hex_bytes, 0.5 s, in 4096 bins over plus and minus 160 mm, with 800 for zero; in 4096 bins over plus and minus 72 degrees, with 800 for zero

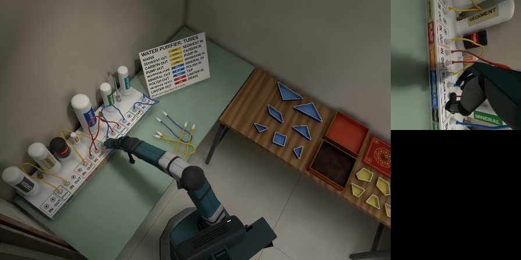R -246 1463 645, 5 86 51, -100 4 2, 13, tips 18 27 106, 18 67 108, 6 44 76. Base. Camera 1580, 10 89 45, 99 -11 0

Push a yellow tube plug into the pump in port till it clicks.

8BB5E27638138388559287E47078C47E592E8E7800800800800800800
